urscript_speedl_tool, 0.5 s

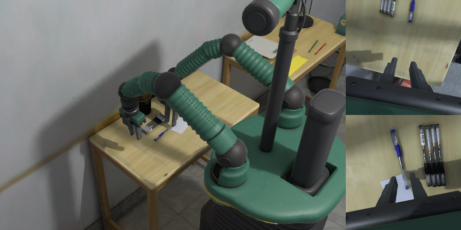R -4 1419 1560, -7 99 -8, -78 0 63, 30. L -154 1331 1383, 7 99 8, 75 0 -66, 30. Camera 1460, 0 66 75, 100 -1 0

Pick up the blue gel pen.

speedl(in_tool([-0.006, 0.003, 0.049, 0.00, 0.00, 0.00]), a=5) # right
rq_move(185) # right
speedl(in_tool([0.000, 0.000, 0.000, 0.00, 0.00, 0.00]), a=5) # left
rq_move(184) # left
